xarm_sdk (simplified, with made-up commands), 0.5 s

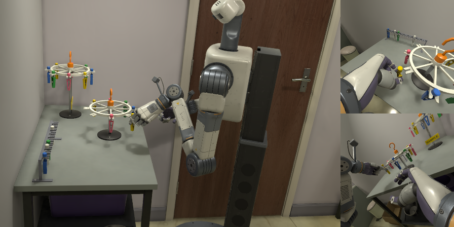R 292 -115 74, -15 97 -20, 97 19 18, 44, tips 15 17 124, 24 76 125, 7 76 126, -10 40 66, -21 39 60. L 408 79 116, 58 -24 -78, -37 -93 1, 5, tips 16 -33 125, 15 -62 126, 7 -44 68, -10 -41 61, -22 -40 54. Base. Camera -22 1523 748, 17 -92 -36, -97 -22 10
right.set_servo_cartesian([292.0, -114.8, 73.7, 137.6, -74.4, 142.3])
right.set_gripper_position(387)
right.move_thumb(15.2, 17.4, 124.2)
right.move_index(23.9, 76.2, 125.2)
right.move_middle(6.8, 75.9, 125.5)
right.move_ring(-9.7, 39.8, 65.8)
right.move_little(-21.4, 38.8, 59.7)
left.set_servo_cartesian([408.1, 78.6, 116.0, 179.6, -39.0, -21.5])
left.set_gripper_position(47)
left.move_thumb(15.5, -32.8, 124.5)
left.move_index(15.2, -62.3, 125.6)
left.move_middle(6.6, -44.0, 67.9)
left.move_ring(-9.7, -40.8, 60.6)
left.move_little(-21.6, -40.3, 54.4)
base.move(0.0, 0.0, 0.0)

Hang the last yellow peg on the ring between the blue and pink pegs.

right.set_servo_cartesian([291.9, -115.0, 73.8, 137.5, -74.4, 142.4])
right.set_gripper_position(383)
right.move_thumb(15.3, 17.1, 124.2)
right.move_index(23.2, 75.9, 125.2)
right.move_middle(6.8, 76.6, 125.5)
right.move_ring(-9.8, 40.3, 65.9)
right.move_little(-21.2, 38.8, 59.8)
left.set_servo_cartesian([416.0, 74.3, 115.8, 181.4, -38.2, -23.2])
left.set_gripper_position(0)
left.move_thumb(16.4, -39.3, 122.7)
left.move_index(15.7, -56.2, 124.0)
left.move_middle(6.5, -44.2, 67.4)
left.move_ring(-9.8, -40.8, 60.7)
left.move_little(-20.8, -40.8, 54.2)
base.move(0.1, -0.1, 0.0)
